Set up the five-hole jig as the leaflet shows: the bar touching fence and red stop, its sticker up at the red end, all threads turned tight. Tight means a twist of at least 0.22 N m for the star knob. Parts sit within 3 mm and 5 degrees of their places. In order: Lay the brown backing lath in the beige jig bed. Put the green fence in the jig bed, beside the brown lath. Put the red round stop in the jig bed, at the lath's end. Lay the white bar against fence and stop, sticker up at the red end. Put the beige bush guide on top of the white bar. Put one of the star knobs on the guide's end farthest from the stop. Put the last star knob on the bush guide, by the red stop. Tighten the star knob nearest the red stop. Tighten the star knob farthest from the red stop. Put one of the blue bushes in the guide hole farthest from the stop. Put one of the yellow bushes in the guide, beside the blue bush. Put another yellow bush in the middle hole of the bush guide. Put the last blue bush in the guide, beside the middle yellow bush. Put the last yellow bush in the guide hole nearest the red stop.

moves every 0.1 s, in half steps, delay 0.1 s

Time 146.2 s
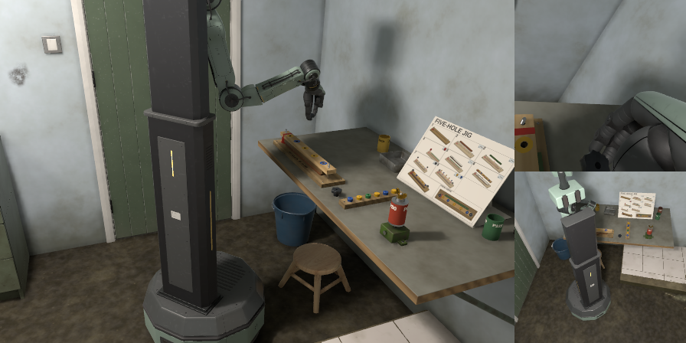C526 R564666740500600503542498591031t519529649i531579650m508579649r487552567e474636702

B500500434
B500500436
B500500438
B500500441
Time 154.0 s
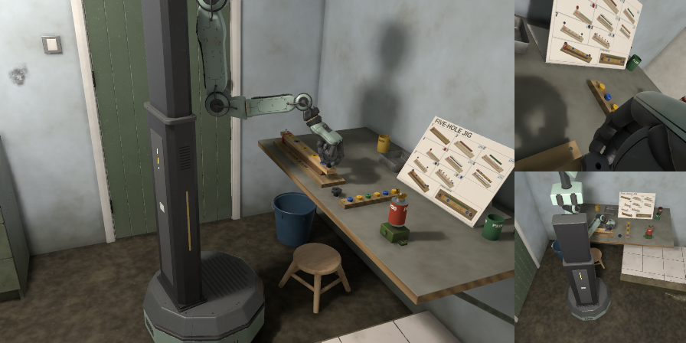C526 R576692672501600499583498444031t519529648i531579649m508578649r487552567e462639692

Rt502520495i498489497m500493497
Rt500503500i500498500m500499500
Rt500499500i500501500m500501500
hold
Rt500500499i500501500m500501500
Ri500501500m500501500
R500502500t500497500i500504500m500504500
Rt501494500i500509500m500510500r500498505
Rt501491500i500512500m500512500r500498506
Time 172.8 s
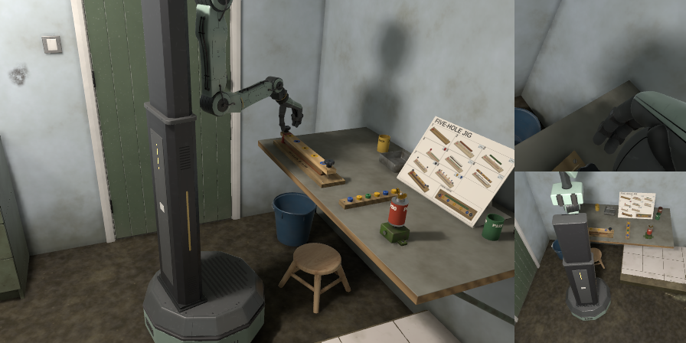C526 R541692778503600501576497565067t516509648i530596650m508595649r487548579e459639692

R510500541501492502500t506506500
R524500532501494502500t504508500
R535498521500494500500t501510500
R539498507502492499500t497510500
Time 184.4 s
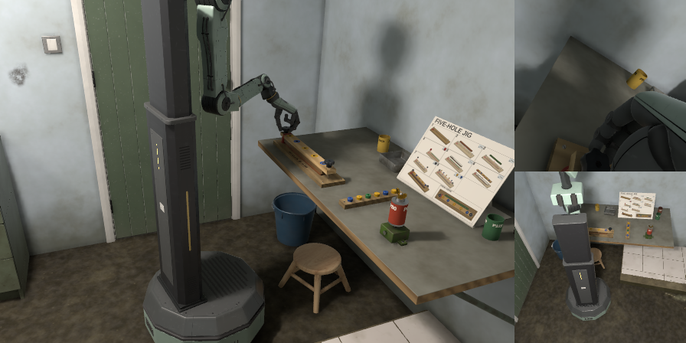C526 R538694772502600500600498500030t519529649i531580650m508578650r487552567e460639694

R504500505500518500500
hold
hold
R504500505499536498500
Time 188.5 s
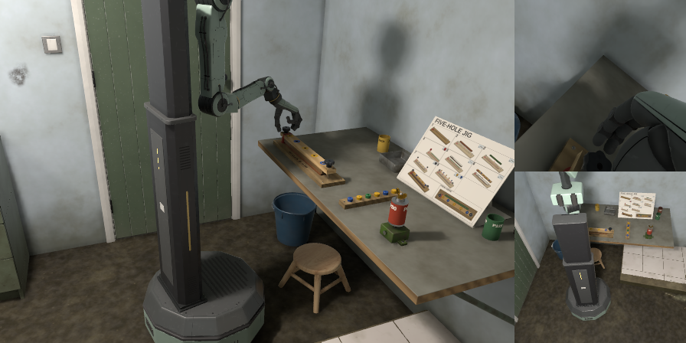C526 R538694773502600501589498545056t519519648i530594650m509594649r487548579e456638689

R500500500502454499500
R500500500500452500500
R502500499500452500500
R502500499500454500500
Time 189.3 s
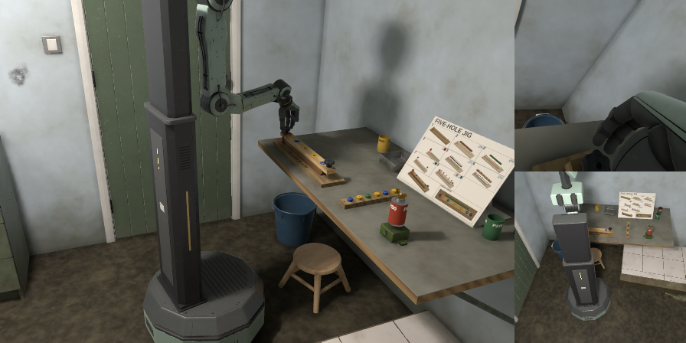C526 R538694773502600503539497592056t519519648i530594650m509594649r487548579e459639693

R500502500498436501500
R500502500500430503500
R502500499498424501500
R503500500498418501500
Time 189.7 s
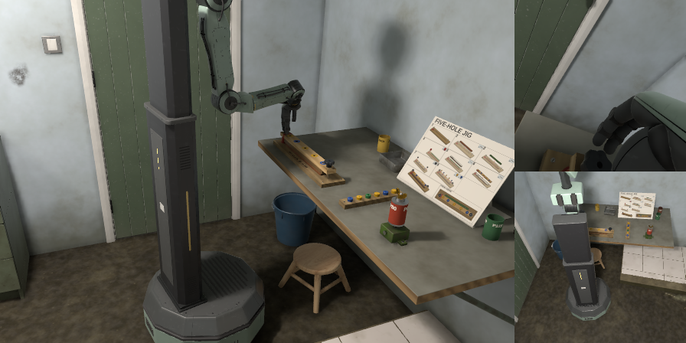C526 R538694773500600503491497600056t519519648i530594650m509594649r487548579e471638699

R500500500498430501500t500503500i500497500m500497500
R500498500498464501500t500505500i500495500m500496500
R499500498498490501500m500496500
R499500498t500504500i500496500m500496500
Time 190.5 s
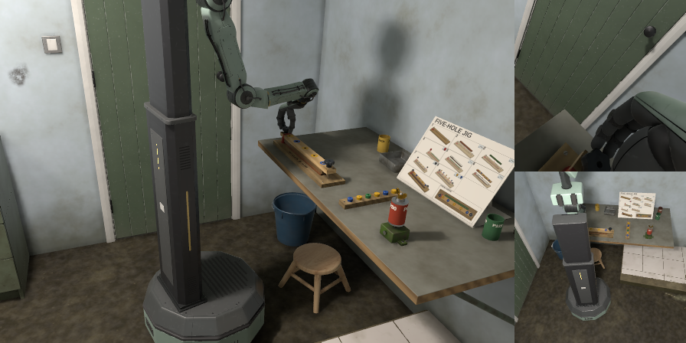C526 R538694772499600503447497585042t519525648i530586650m509587649r487548579e485634707

Rt500503500i500496500m500496500
Rt500503500i500496500m500496500
Rt500498500i500501500m500496500
Rm500496500
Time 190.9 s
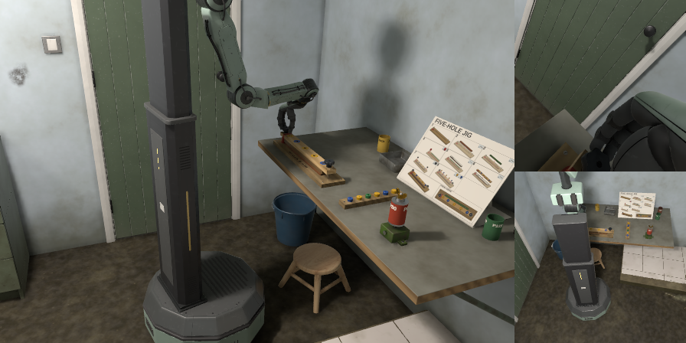C526 R538694773499600502447497585035t519527648i531582650m508581649r487548579e485634707

Rt501504500i500498500m500499500
Rt502518497i499491498m499494498r500501498
Rt503528492i499485496m499489495r500500496
Rt502522494i499489497m499490496
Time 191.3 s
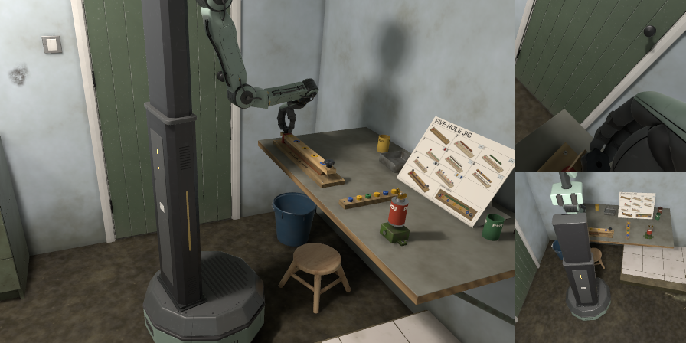C526 R539694772499600502447497585032t519529648i530581650m508580649r487549578e485634707

Rt502522494i499488497m500489496r500500497
Rt502523494i498487497r500500497
Rr500500497
Rt502522494i498488497r500501497
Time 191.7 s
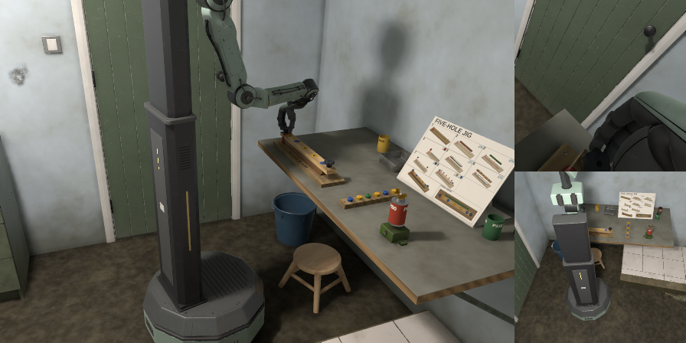C526 R539694773499600502447497585031t519530648i531581650m508579649r487548574e485634707

Rm499490497r500501497
R500500500500516500500
R498500501500548500500r500501497
R497500500500570500500t503525493i498486496m500489496
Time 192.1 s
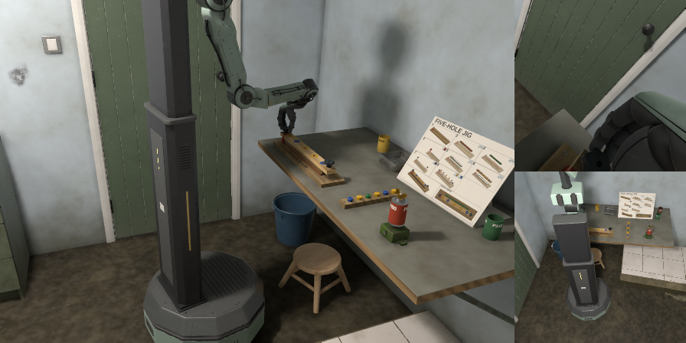C526 R539694772499600502451497587031t519530648i531581650m508579649r487549571e483635706

R498500501502578499500t504529492i498485496m500488495r500501498
R498500501502578499500t505532490i498483495m500486494r500502499
R498500501500572500500i498484495
R500500503500566500500t506532490
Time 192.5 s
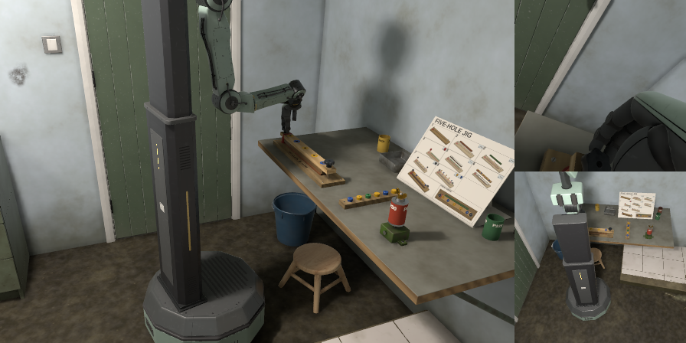C526 R538694772500600503511497599030t517530648i531580650m508579649r487551568e465638696

R500500503500560497500
R500500503500554497500
R500500503502550499500
R500500503502534499500
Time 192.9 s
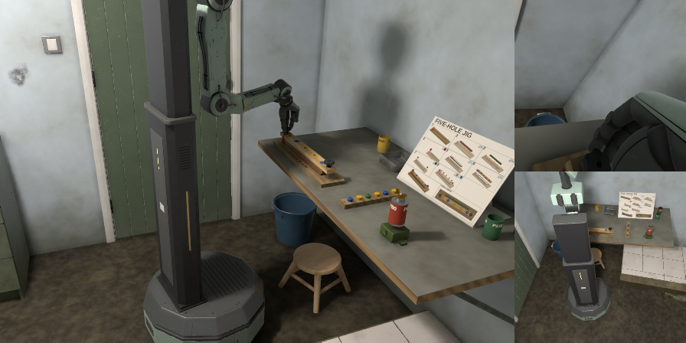C526 R538694772501600502548498588030t518529648i531579650m508578649r487552568e458639692

R501500502502514499500
hold
Rt507533490
R501500504499502498500
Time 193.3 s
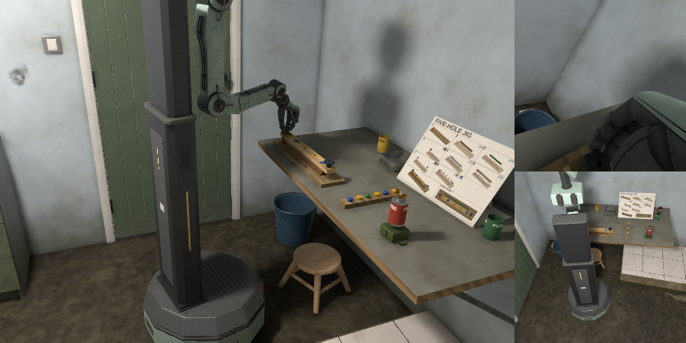C526 R538694772501600502561497579030t518530648i531579650m508578649r487552568e456639690

R500500503499516498500
R500500503500536500500
R500500503500546500500
R500500503502548499500
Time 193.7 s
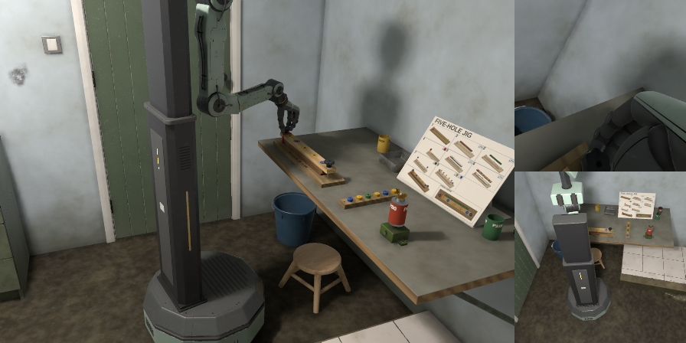C526 R538694772502600501574498567030t518530648i531579650m508578649r487552568e455638689

R501500504502550499500
R501500504500552500500t508533489i497484495m499487495
R501500504500552500500
R503500503499554498500
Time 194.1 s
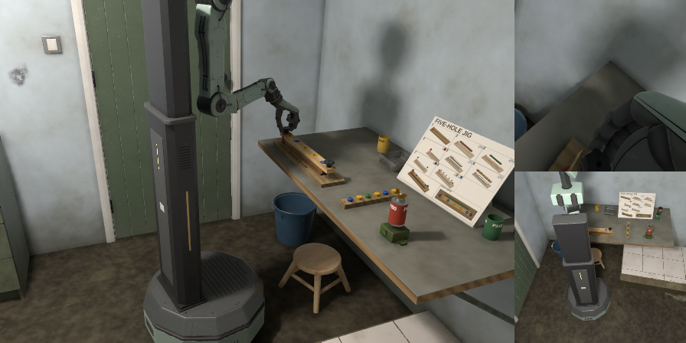C526 R538694772502600501594498535030t518529648i531579650m508578649r487552568e457639690

R503500503499558498500
R504500505499562498500
R504500505500550500500
R503500503500526500500
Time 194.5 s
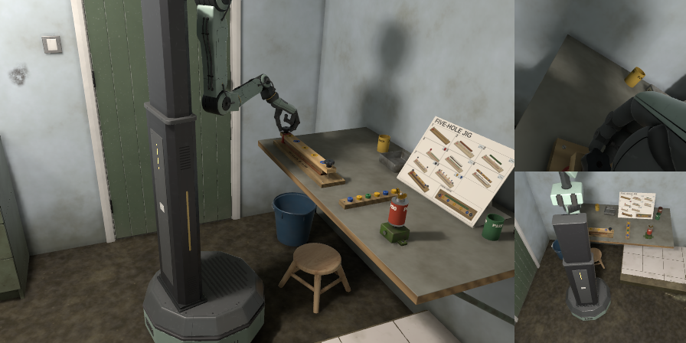C526 R538694772503600500600497498030t518529648i531579650m508578649r487552568e461639695

R504500502
Rt511533489
hold
R504500502500520500500
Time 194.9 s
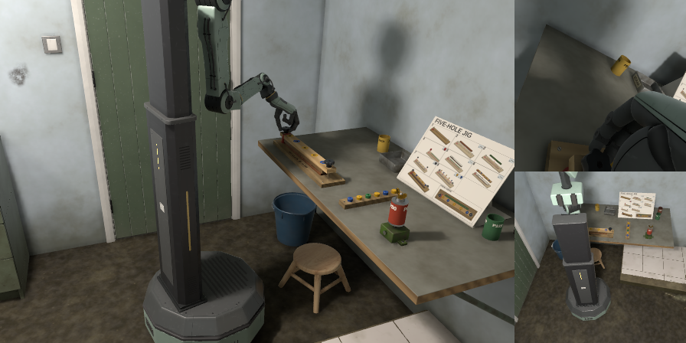C526 R538694772503600500599497487030t517529648i531579650m508579649r487552568e462638698

R504500502500554500500
R505502503499576498500
R505502503497584500500
R504500502498584501500
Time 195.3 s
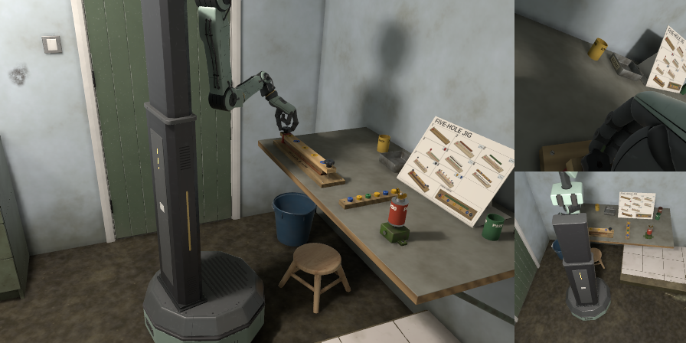C526 R538694773503600499586497449030t515529648i531579649m508579649r487552568e469636711

R504500502498584501500t514534489
R502500499498568501500
R496500495498534501500t510530490i497488496m499483494
R495500494498510501500
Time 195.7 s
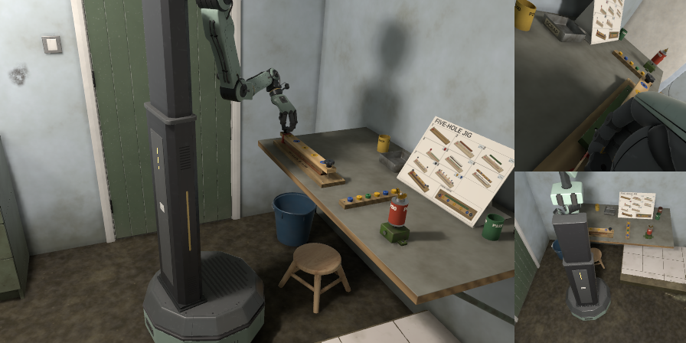C526 R539694774502600498549497413027t517532648i531575649m509582650r487552568e477632724

hold
hold
Rt507516496i498495498m499490497
Rt500499500i501500500m500499500
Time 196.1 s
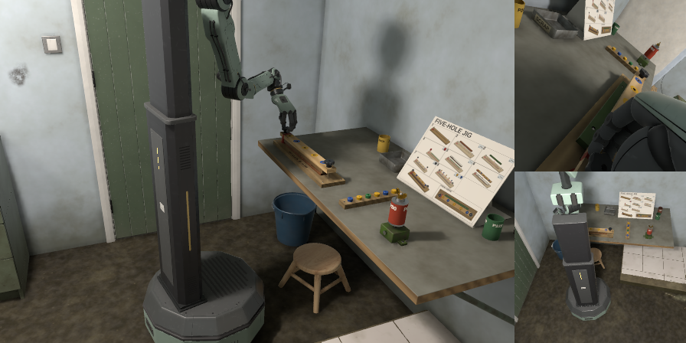C526 R539694774502600498549497413027t517532648i531575649m509582650r487552568e477632724

Ri500501500m500501500
hold
Rt500501500i499501500m500501500
Rt500500499i499501500m500501500
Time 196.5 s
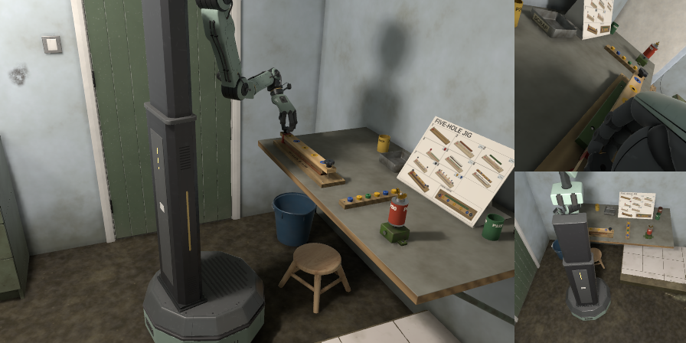C526 R539694773502600498548497412032t517529648i532577649m509584650r487552568e477632724

Rt500496500i499505500m500505500r500500501
Rt502492500i499512500m500507499r500498505
Rt502489501i499516500m499510500r500497508
Rt502492501r500497508
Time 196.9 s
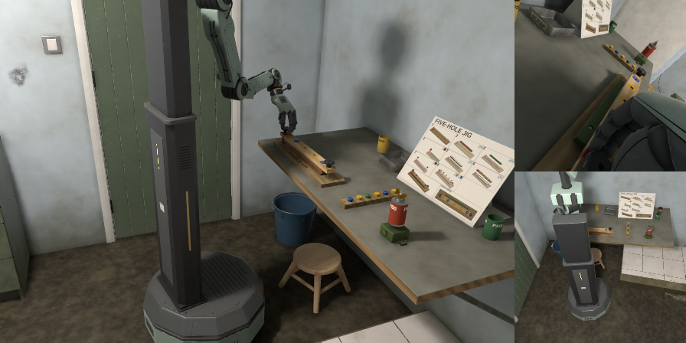C526 R538694772502600498547497412049t518522648i531589649m509591650r487550573e477632724

Rt501496500i500505500m500503500r500499506
Rt501500500i500500501r500500504
Rm500499500r500500502
hold
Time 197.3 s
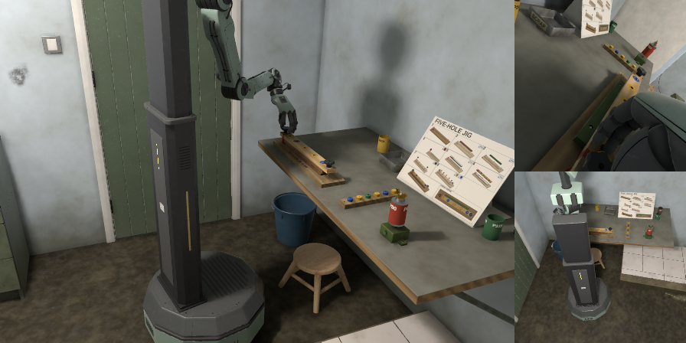C526 R539694773501600498547497412057t519518648i531594650m509594650r487549579e477632724

hold
R500500500500462500500r500500501
R500500500500424500500
R497500497500412500500
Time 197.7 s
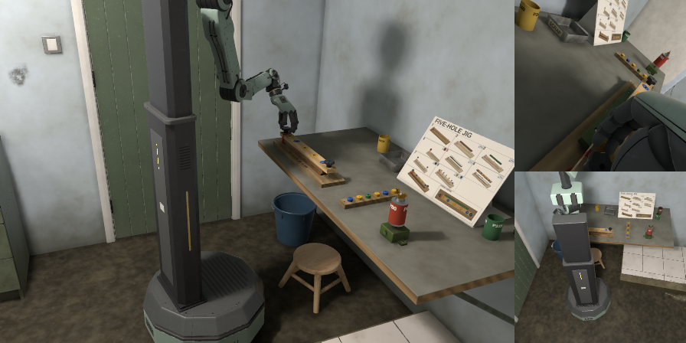C526 R539694773502600498570497429056t520519649i531594650m508594650r487549580e472635717

R497498497502412499500
R499500498502416499500
R502500499502420499500
R502500499502428499500
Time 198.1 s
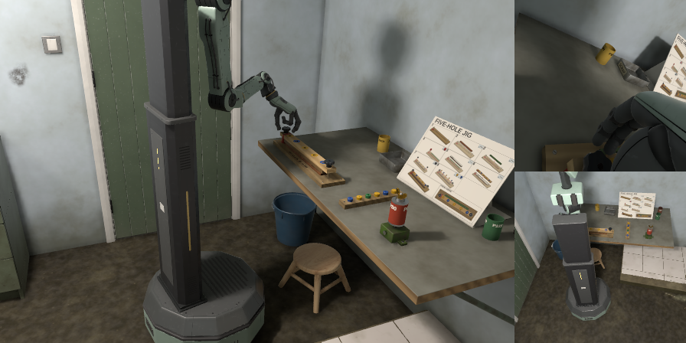C526 R538694773502600499597498477056t520519649i531594650m508594650r487549580e465638703

R499500498502434499500
R499500498502438499500
R499500498502442499500
R499500498502448499500
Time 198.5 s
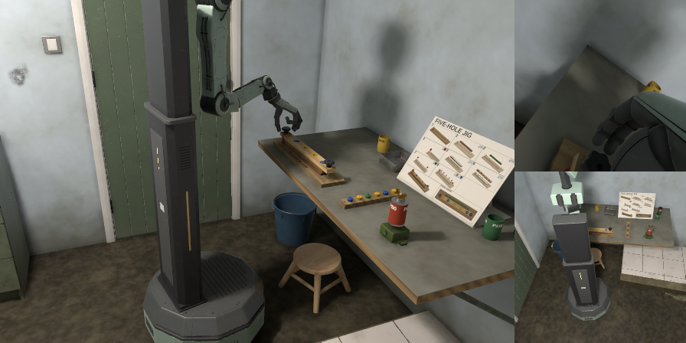C526 R538694773502600500596498526056t520519649i531594650m508594650r487549580e459639692

R500500500500450500500
R502500499500452500500
R502500499503452500500
R499500498503452500500
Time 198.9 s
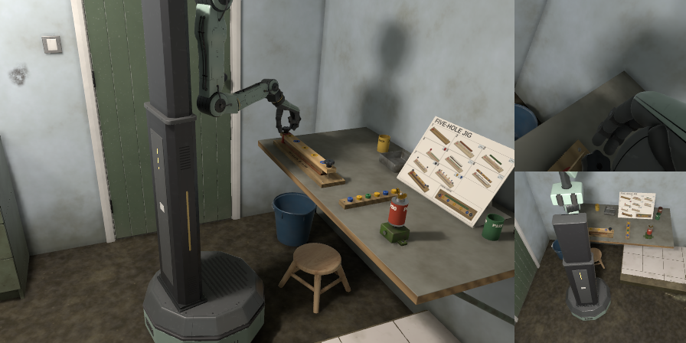C526 R538694773502600502577498564056t520519649i531594650m508594650r487549580e455638689

R500500500500454500500
R502500499500452500500
R502500499500450500500
R500500500500448500500
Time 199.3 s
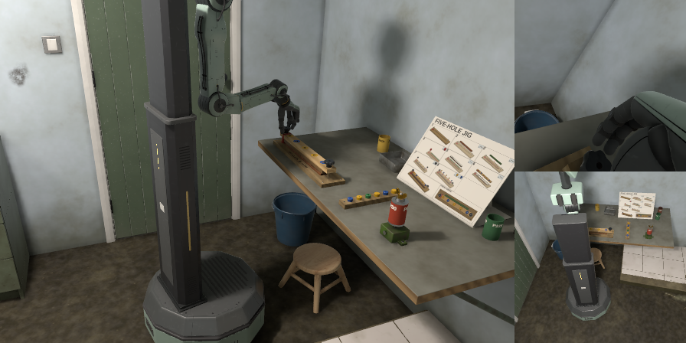C526 R538694773502600502552497585056t520519649i531594650m508594650r487549580e457639691

R500500500500446500500
R502500499500442500500
R503500500500436500500
R501500502498428501500
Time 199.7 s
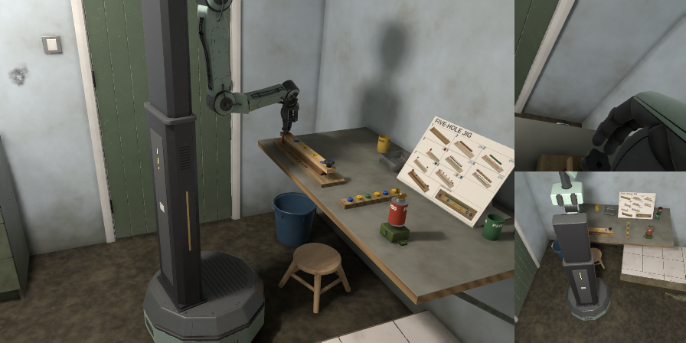C526 R538694773501600503511497599056t520519649i531594650m508594650r487549580e464638695

R500500500498422501500
R502500499498416501500
R502500499498414501500
R501500502498412501500
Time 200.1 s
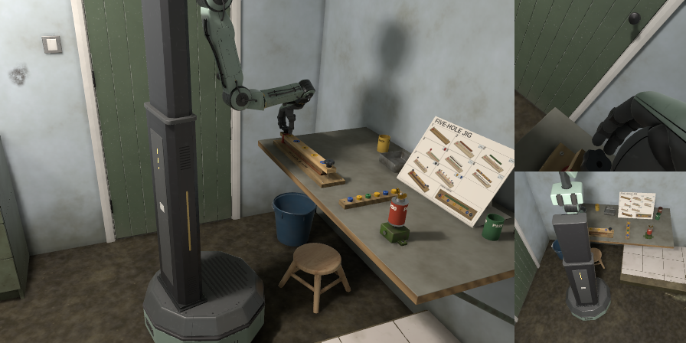C526 R539694773499600503445497584056t520519649i531594650m508594650r487549580e485634707

R500500500498410501500
R500500500496428501500t500503500i500496500m500497500
R500500500496464501500t500505500i500494500m500495500
Ri500494500m500495500
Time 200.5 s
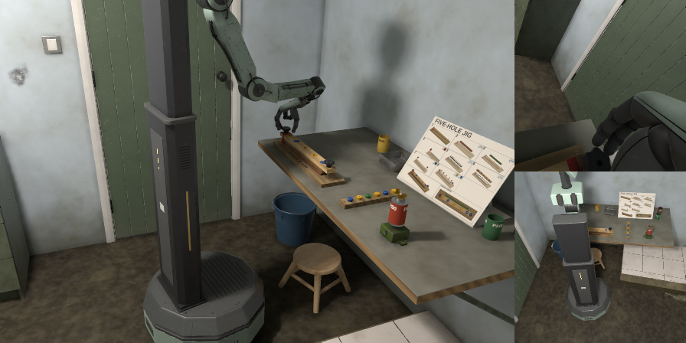C526 R539694773498600502412497547051t520521649i531591650m508591650r487549580e497628716

R499498498t500504500i500494500m500495500
Rt500503500i500494500m500495500
Rt500504500i500494500m500495500
Rt500504500i500494500m500495500
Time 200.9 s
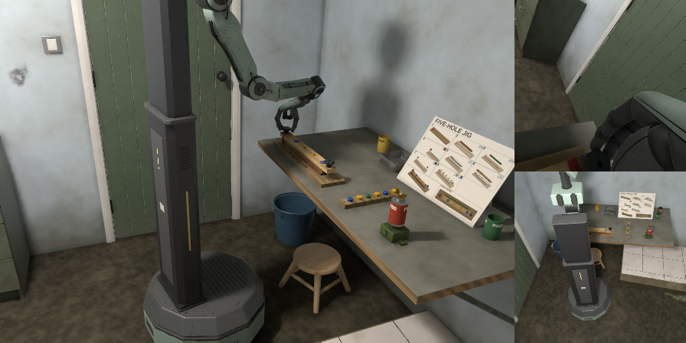C526 R539694773498600501412497547039t520525649i531583650m508584650r487549580e497628717

Rt500504500i500494500m500495500
Rt500504500i500499499m500495500
Rt500499500m500495500
Rt500505499i499494499m500498499r500500499
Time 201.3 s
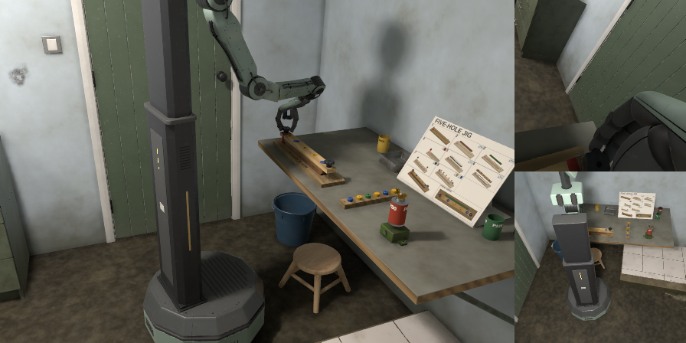C526 R538694773498600501412497547035t520527649i531582650m508580651r487549580e497628717

Rt501517496i498487498m500493497r500500497
Rt502528492i498483496m499488495r500500496
Rt503533490i498481494m499485494
Rr500500497
Rt503527492i497484495m500488495r500500497
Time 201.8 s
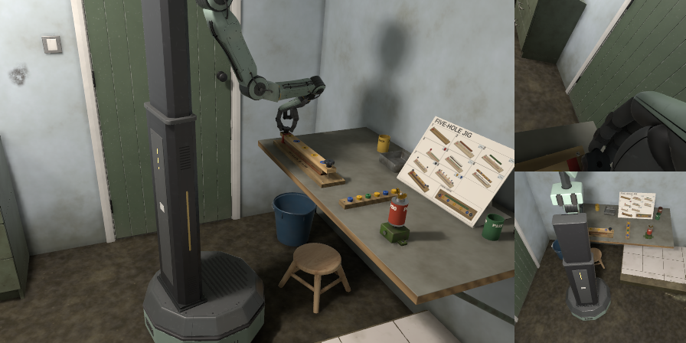C526 R538694773497600501412497547030t519530648i532579650m508579650r487549576e497628717

Rt503523494i497485496m500490496r500500497
Rr500500497
Rt503525493m500489495r500501497
R500500500500518500500t503523494m500490496r500501497
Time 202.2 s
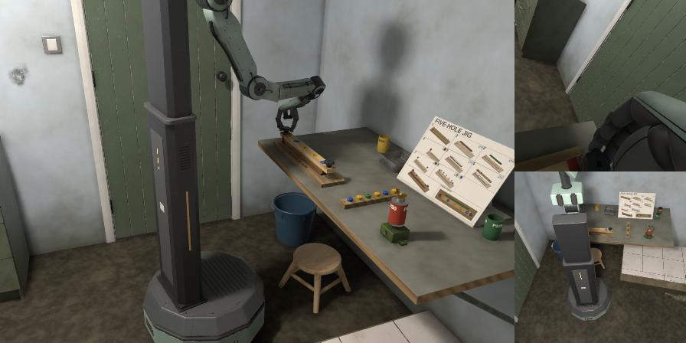C526 R538694773498600501412497547031t519530648i531580651m508579650r487549572e497628717

R500502500500554500500r500501497
R500502500502580499500t504526492i497484495m499488495r500501497
R501502502502590499500t508530491i497483495m499485494
R505500503502576499500t509531490i497484495m499482493r500502499
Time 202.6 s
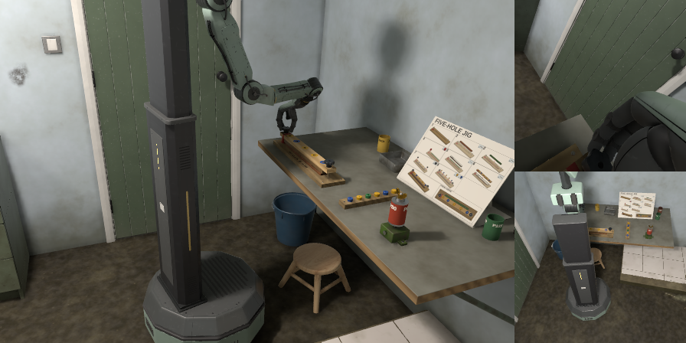C526 R537694772498600501439497579028t516531648i532576650m508581650r487550568e485634707

R511500507503540497500t511531490
Rt515531490i496489496m498480492
R515498506500506497500t517531490
Rt511530491i496488496m498482494
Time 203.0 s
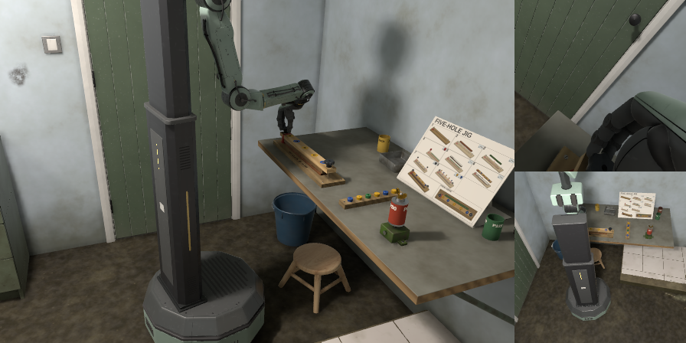C526 R537694772498600503460497592026t511532647i532573649m510582650r487552568e480636704

hold
Rt506517496i498493498m499490497
Rt501502500i500499500m500499500
Rt501500500i500501500m499500500
R513500507t501499500m499500500
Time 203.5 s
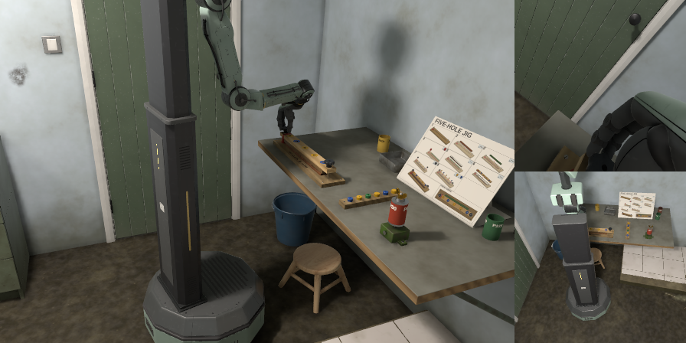C526 R537694772498600502460497592028t510531647i533573650m510583651r487552568e480636704

Ri499501499m500500499
Rt500499499i499501499m500500499
Rt500496500i499504500m500503499
Rt504492500i499512500m499507499r500498505
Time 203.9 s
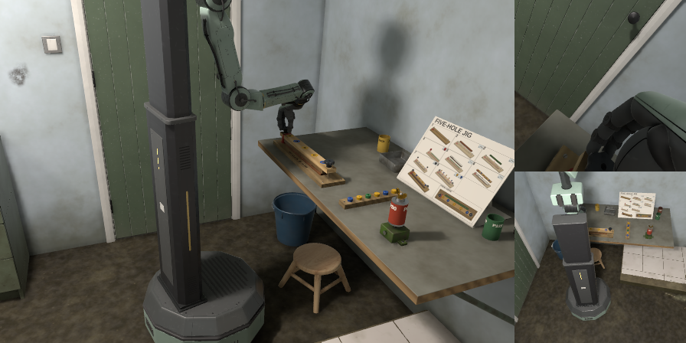C526 R537694772499600502461497592031t511530647i534576649m510585650r487552568e480636704

Rt506491501i499517500m499510499r500497508
Rt506492501i496517499m499509500r500497508
Rt504495501i497508500m500504500r500499506
Rt503498501i498501501m500500501r500500504
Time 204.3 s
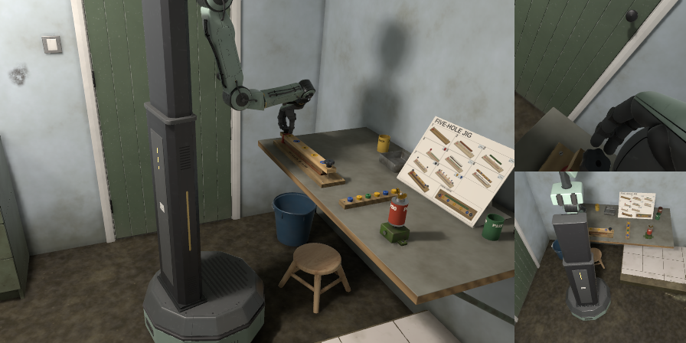C526 R539694773499600503462497592057t517520648i531596649m508596649r487549576e480636704

R498500501m500498501r500500503
Rm500498500
hold
hold
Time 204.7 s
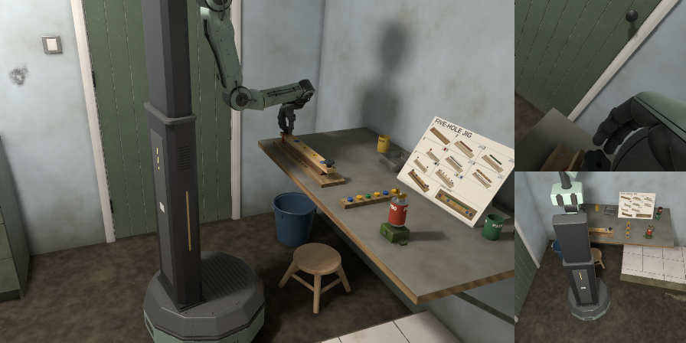C526 R538694773499600503462497593057t519518649i530594650m509594650r487549579e480636704

hold
R499482498
R500462497t500498500i501501500m500502500
R503446495
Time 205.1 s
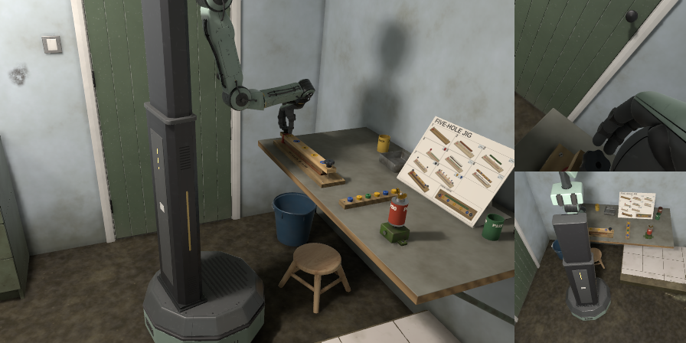C526 R538693773499600503462497592056t519519649i530594650m509594650r487549580e480636704

R507440489
R517444471497504500500
R528452449494506499500
R539466427492508496500
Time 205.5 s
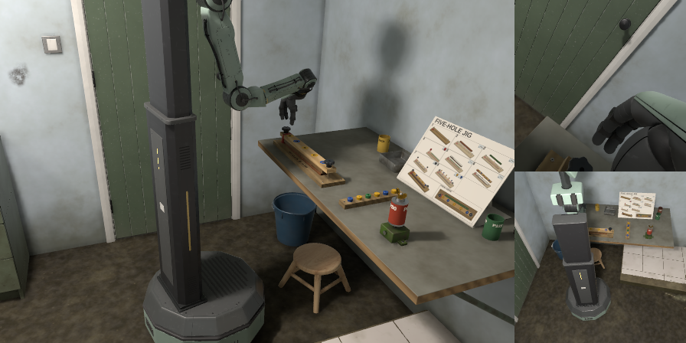C526 R541679768500600502464499593059t519517649i531595650m509595650r487549580e481636703

R546480414491512495500
R548494407489514496500
R550502406489514496500
R550506406489512496500
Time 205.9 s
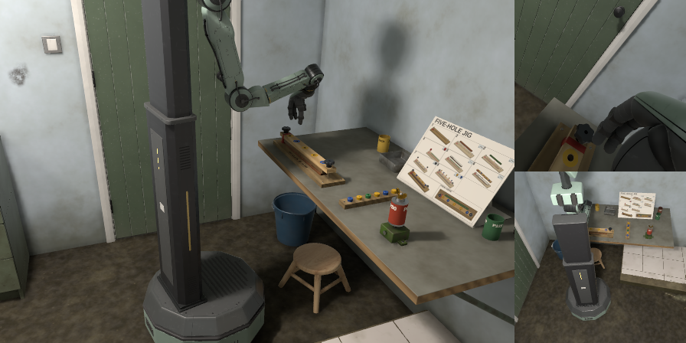C526 R551675748503600495473505596059t519517649i531595650m509595650r487549580e483636699

R548510404489512496500
R547514403492512496500
R543516401496512498500
R542516399498510501500
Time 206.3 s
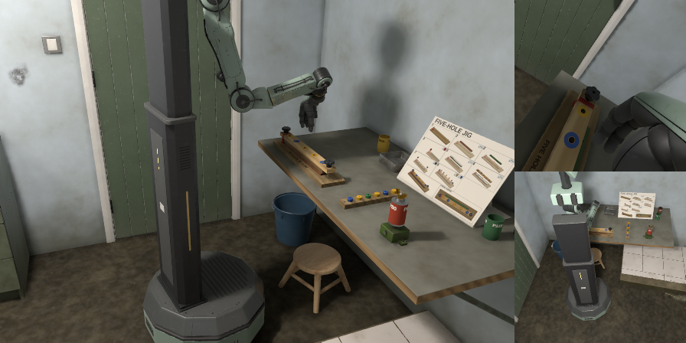C526 R562677727505599490482511598059t519517649i531595650m509595650r487549580e486635695

R542516399501508502500
R539516399504506502500
R535514397507506502500
R532510394508504501500
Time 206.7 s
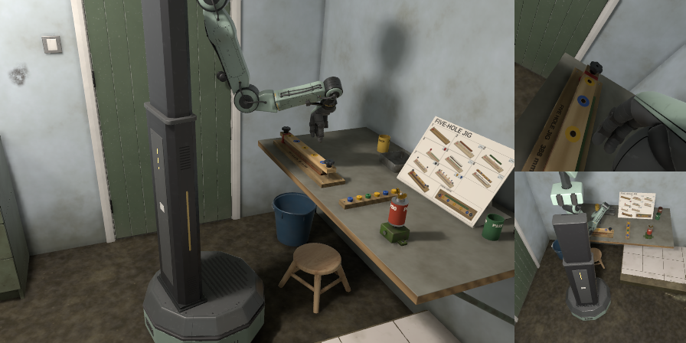C526 R570681705502600493488507599059t519517649i531595650m509595650r487549580e494632688

R528508395510504502500
R522504400508504504500
R518500411507502502500
R513498427504500502500
